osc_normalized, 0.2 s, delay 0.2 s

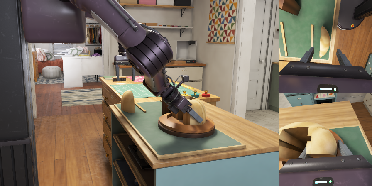R 559 -24 76, 74 -2 -67, -2 -100 1, 76. L 375 384 179, 0 -12 -99, -100 0 -1, 71. Base. Camera 51 -925 382, 29 94 -20, 96 -29 1

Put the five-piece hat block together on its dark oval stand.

[-0.001, 0.005, 0.060, 0.000, 0.000, 0.000, -0.47, 0.004, 0.002, -0.038, 0.000, 0.000, 0.000, -0.41, 0.000, 0.000, 0.000]
